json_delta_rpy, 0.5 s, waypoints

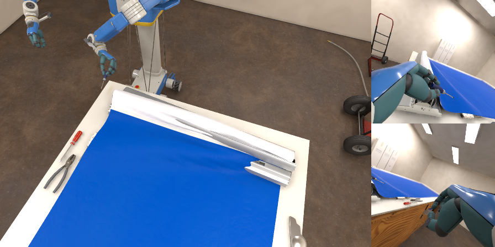R 620 -265 242, 39 44 -81, 80 28 54, 2, tips 18 34 106, 18 60 108, 7 43 74. L 623 85 181, 92 18 -34, 16 -98 -8, 4, tips 14 -38 124, 25 -60 126, 6 -56 125. Base. Camera 1366 731 1161, -51 -13 -85, -30 95 4

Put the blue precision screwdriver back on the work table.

{"right": {"position": {"x": 0.3, "y": 0.1, "z": -0.1}, "thumb": {"thumb_x": 0.0, "thumb_y": -0.5, "thumb_z": -0.5}, "index": {"index_x": -0.1, "index_y": 0.1, "index_z": 0.2}, "middle": {"middle_x": 0.0, "middle_y": 0.0, "middle_z": 0.1}}, "left": {"position": {"x": 6.1, "y": -24.1, "z": -101.2}, "rotation": {"roll": 0.1, "pitch": 0.6, "yaw": -2.0}, "grip": 0.00, "thumb": {"thumb_x": 1.9, "thumb_y": -10.0, "thumb_z": -3.0}, "index": {"index_x": -2.3, "index_y": 7.6, "index_z": -2.3}, "middle": {"middle_x": 0.0, "middle_y": 4.1, "middle_z": -2.1}}}
